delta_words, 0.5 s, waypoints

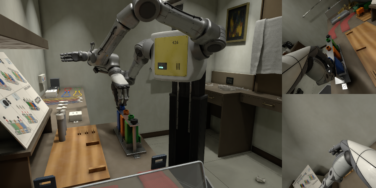R -446 -14 1214, -1 3 -100, -100 9 1, 104, tips 9 -10 133, 25 112 135, 7 113 135, -11 113 131. L -107 223 870, 0 100 0, -58 0 82, 17, tips 16 -34 134, 25 -65 135, 7 -69 135, -11 -47 60. Base. Camera 361, 0 20 98, 100 1 0

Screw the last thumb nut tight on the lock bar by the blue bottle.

R right 0 tipaway 0 L right 1 away 3 cw 17 close 15t500481494i498509497m500511496r500500500 B500500500
